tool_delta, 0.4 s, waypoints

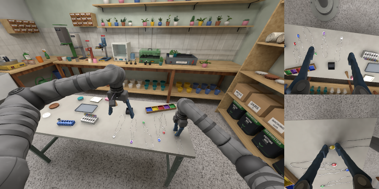R 248 608 416, 0 100 0, -1 0 -100, 25. L -125 416 406, 0 100 0, -98 0 19, 124. Camera 626, 0 56 83, 100 0 0

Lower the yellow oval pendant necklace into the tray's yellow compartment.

R500506507500500500475 L500500500
